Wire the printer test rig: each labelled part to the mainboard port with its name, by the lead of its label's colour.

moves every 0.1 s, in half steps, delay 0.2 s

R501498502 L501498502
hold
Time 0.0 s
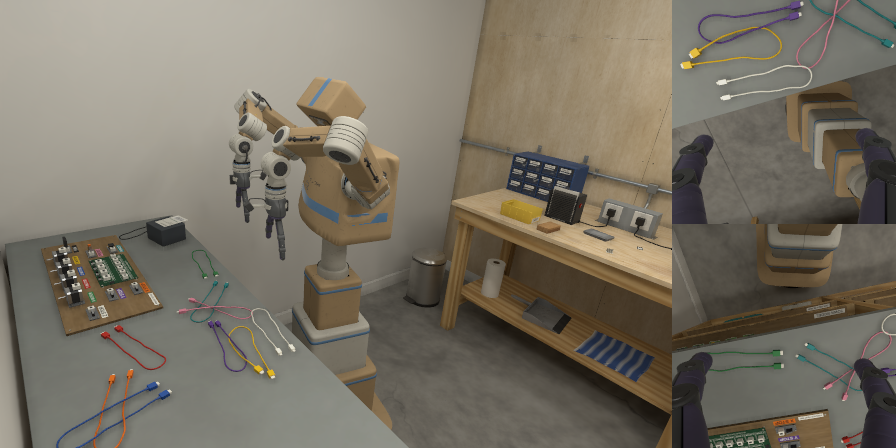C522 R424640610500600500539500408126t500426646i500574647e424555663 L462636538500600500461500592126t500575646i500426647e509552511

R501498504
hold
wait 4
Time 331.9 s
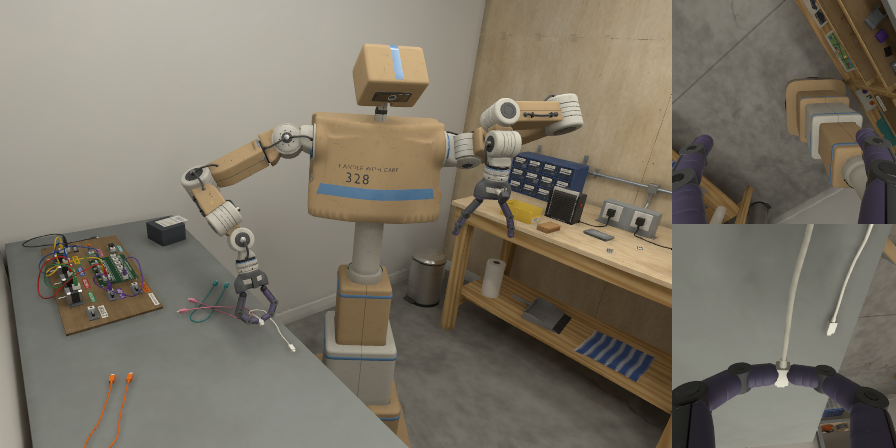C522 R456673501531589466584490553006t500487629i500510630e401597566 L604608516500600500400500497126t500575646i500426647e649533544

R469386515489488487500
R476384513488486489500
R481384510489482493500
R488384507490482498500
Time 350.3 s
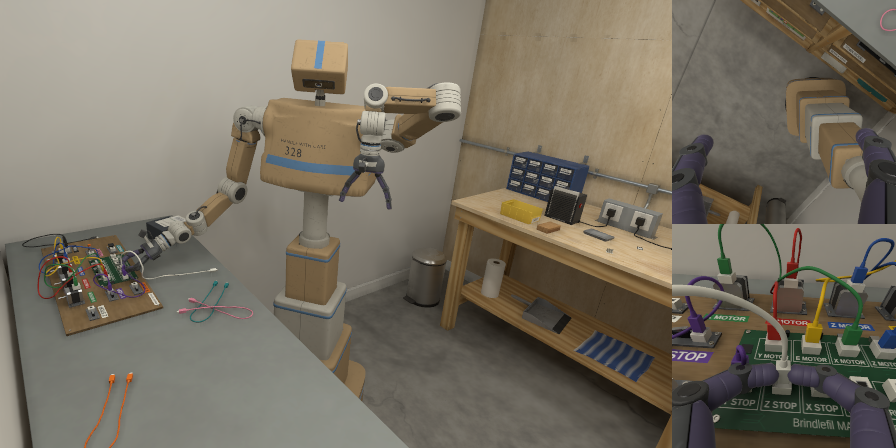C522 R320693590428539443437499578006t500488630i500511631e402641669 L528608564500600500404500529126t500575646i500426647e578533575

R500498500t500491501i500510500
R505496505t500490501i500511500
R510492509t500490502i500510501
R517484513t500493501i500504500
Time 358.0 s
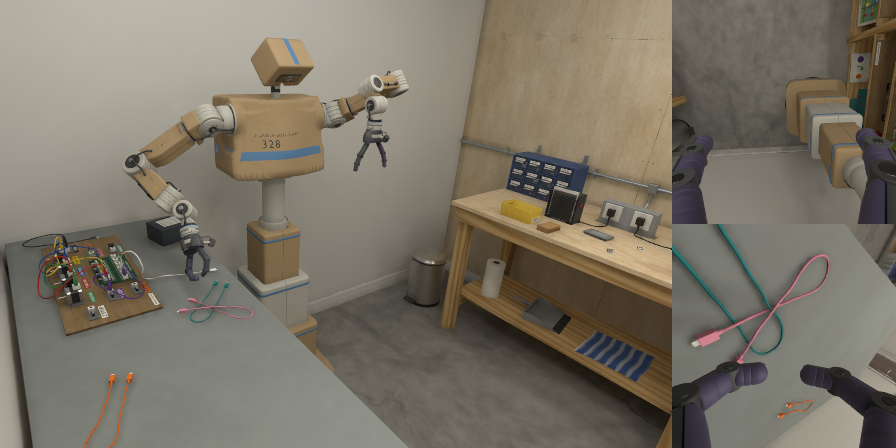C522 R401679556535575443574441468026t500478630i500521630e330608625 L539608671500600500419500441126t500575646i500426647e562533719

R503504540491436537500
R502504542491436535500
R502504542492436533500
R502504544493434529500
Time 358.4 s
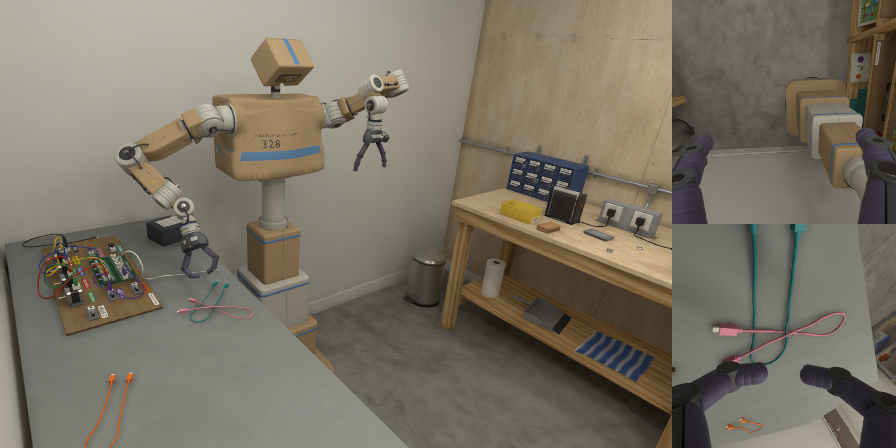C522 R402681564537581455593464511026t500478630i500521630e328600618 L539608671500600500419500441126t500575646i500426647e562533719

R499504547493434527500
R500504549494432525500
R500504549494432523500
R498504551495432521500
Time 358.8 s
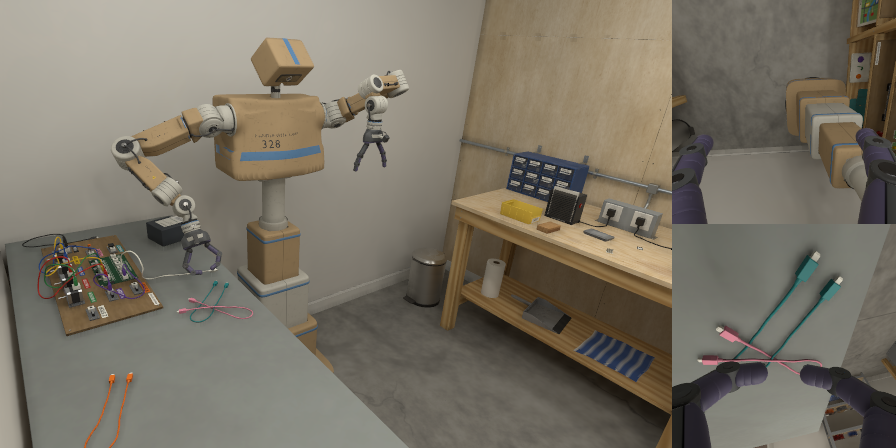C522 R402682573539587468581484556026t500478630i500521630e328594613 L539608671500600500419500441126t500575646i500426647e562533719

R495504554495432519500
R492502556496432517500
R492504558496430516500
R492504558497430514500
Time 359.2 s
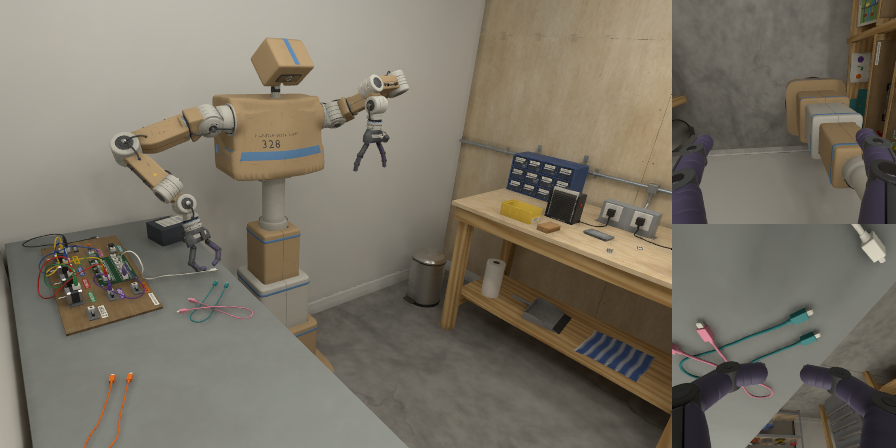C522 R401684584538591484547497588026t500478630i500521630e329590610 L539608671500600500419500441126t500575646i500426647e562533719

R489506559498430510500
R487508561498430508500
R485510560499430506500
R485510560501432504500
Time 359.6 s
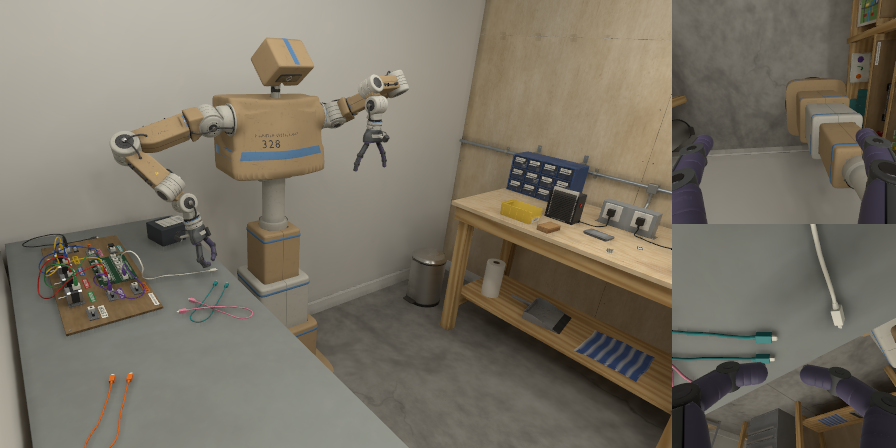C522 R399686597534594500497501600026t500478630i500521630e330590609 L539608671500600500419500441126t500575646i500426647e562533719

R487516550501444502500
R488524540501456502500
R491526527500474500500
R497520514500488500500
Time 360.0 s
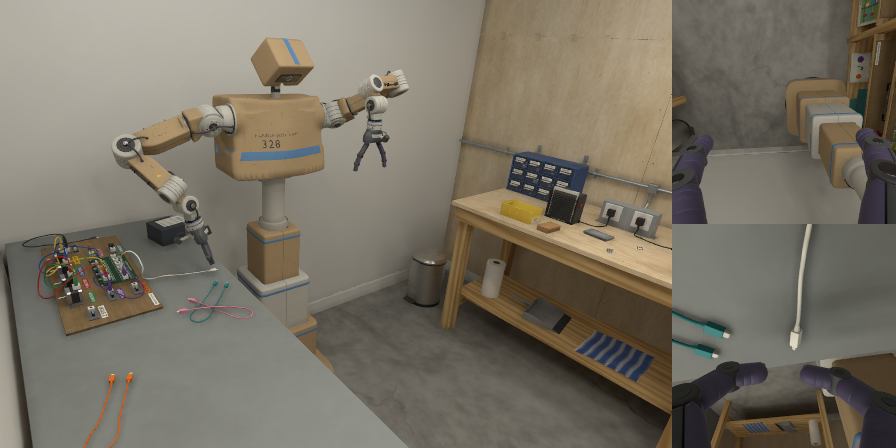C522 R396690607529595514457500590026t500478630i500521630e331594609 L539608671500600500419500441126t500575646i500426647e562533719

R499510506
hold
hold
R501504502510504492500
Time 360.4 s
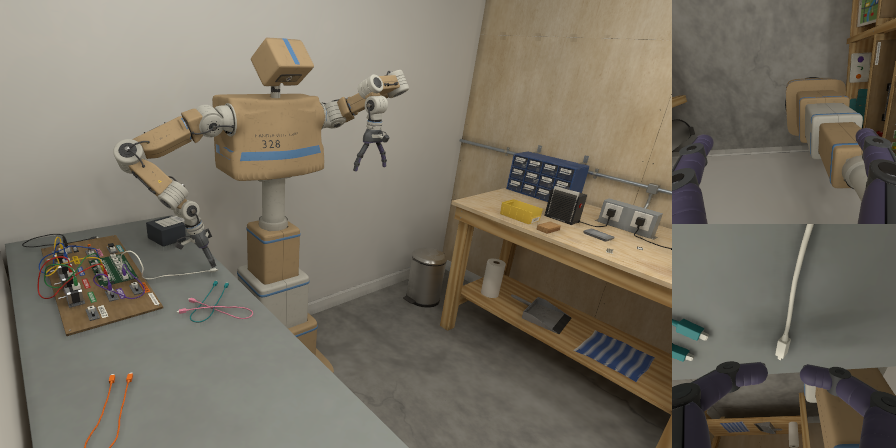C522 R395693609528595516452500588026t500478630i500521630e331596610 L539608671500600500419500441126t500575646i500426647e562533719

R501510502519510482500
R500512502524512477500
R498510500524512477500
R500510502526512480500
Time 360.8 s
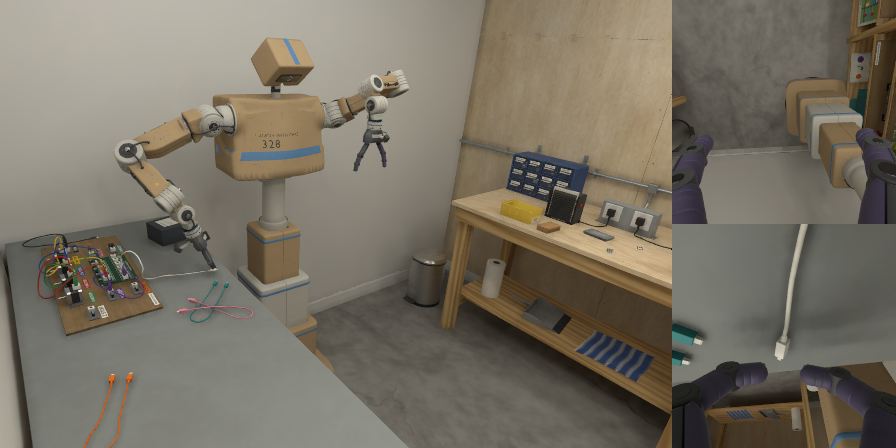C522 R396695609538589524457494590026t500478630i500521630e331597611 L539608671500600500419500441126t500575646i500426647e562533719

R500512502524512479500
R501512502524512479500
R501512502524512479500
R501512502514508487500
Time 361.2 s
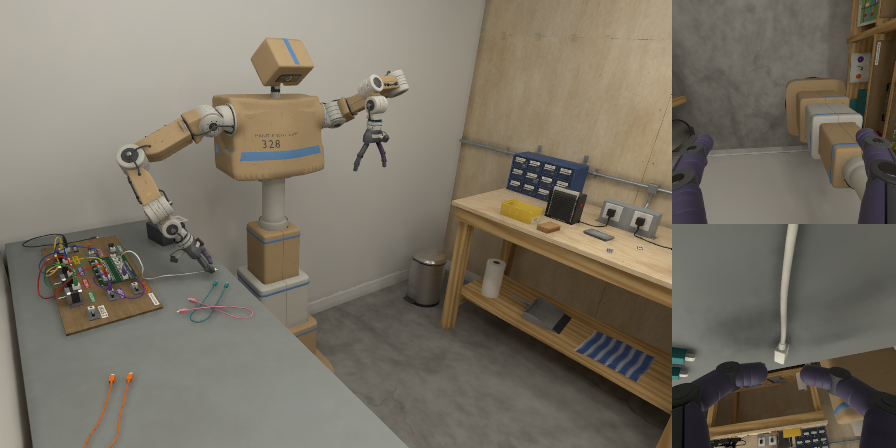C522 R396698609554577535463484591026t500478630i500521630e333603612 L539608671500600500419500441126t500575646i500426647e562533719

R501514502
R501510504500500500500
R501506504
R499502504
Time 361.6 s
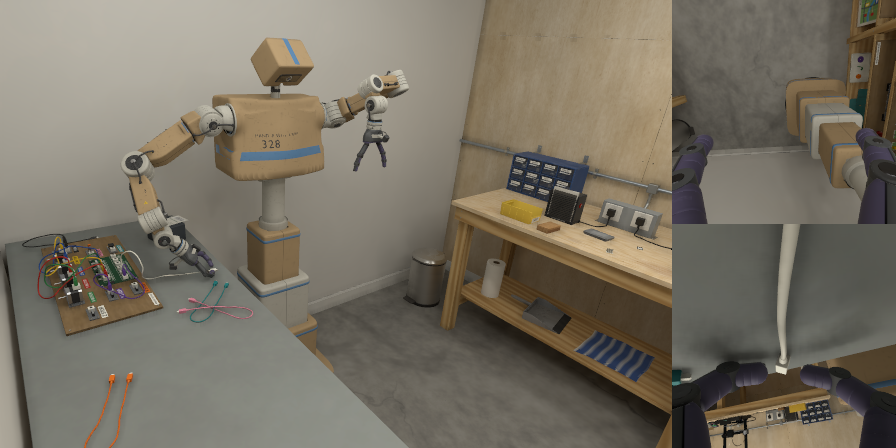C522 R396701609559571538465480592026t500478630i500521630e336607613 L539608671500600500419500441126t500575646i500426647e562533719

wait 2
Rt500504500i500495500
R500498502
Ri500495500
Rt500503500i500495500
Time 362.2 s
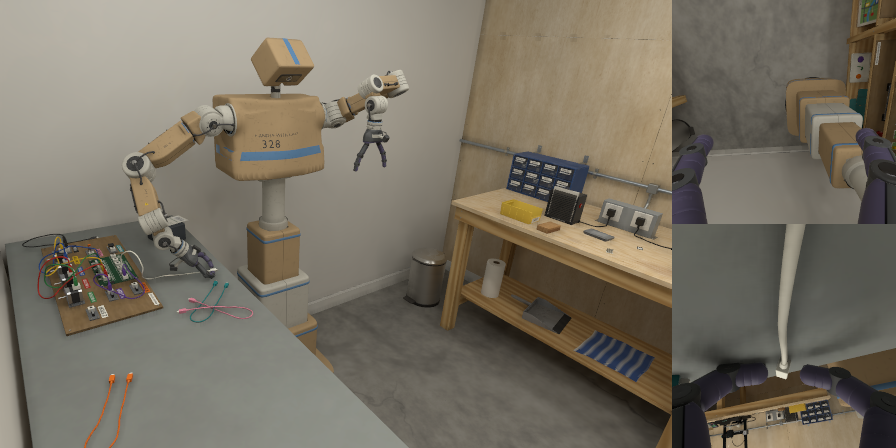C522 R396701609559571538465480592022t500480630i500519630e336607613 L539608671500600500419500441126t500575646i500426647e562533719

Rt500503500i500495500
Rt500503500i500495500
Rt500504500i500495500
Rt500504500i500495500
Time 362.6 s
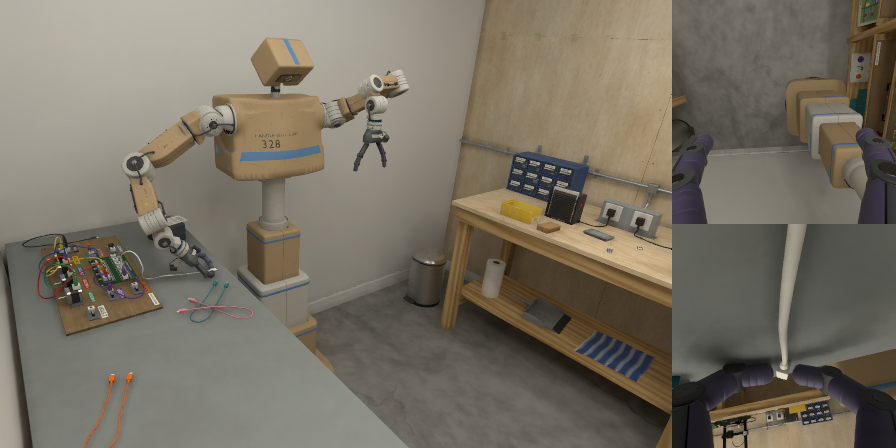C522 R396701609559571538465480592012t500484630i500513631e336608613 L539608671500600500419500441126t500575646i500426647e562533719

Rt500499500i500499500
Rt500504496i500490494
Rt500511492i500481486
Rt500516489i500477481
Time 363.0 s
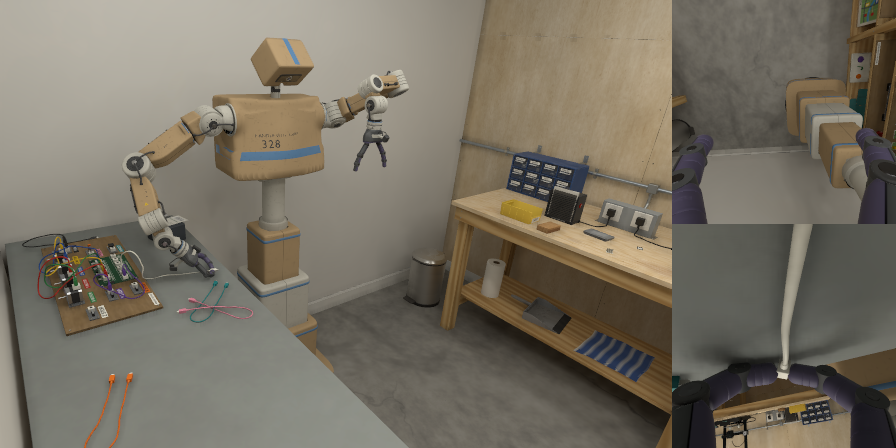C522 R396701609559571538465480592008t500486631i500511631e336608613 L539608671500600500419500441126t500575646i500426647e562533719

Ri500478483
Rt500515491i500476483
hold
Ri500476482
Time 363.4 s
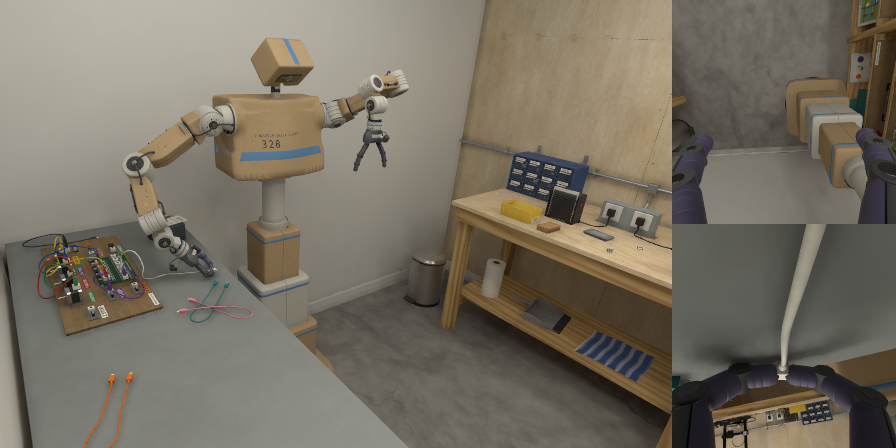C522 R396701609559571538465480592004t500488628i500509630e336608613 L539608671500600500419500441126t500575646i500426647e562533719

hold
hold
hold
hold
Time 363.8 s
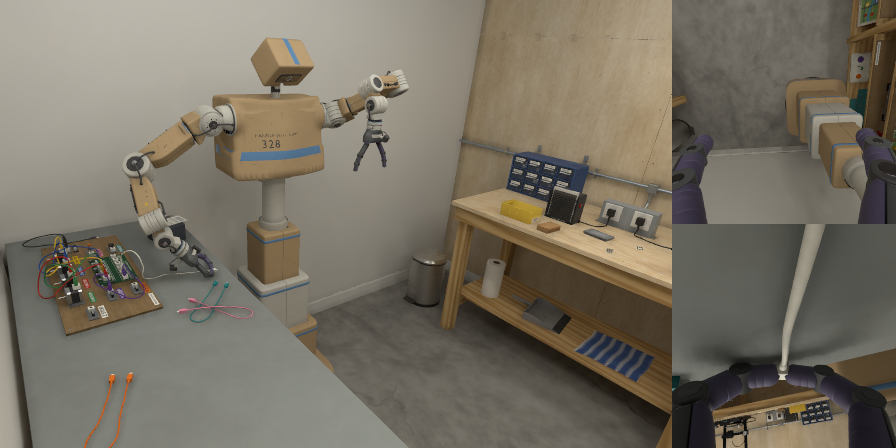C522 R396701609559571538465480592003t500488629i500508630e336608613 L539608671500600500419500441126t500575646i500426647e562533719

hold
R501488504
R500476502
R495460497498498501500
R484446488495498503500
R466438473490496506500
R450438459484492506500
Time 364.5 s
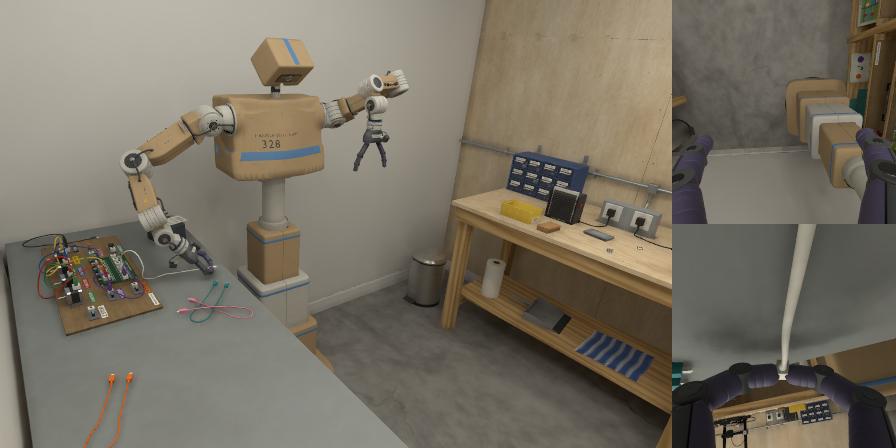C522 R396696608558572538464481591004t500488629i500509630e333601612 L539608671500600500419500441126t500575646i500426647e562533719

R440436444481490503500
R437436439483490504500
R436432435484488506500
R441430438486488507500
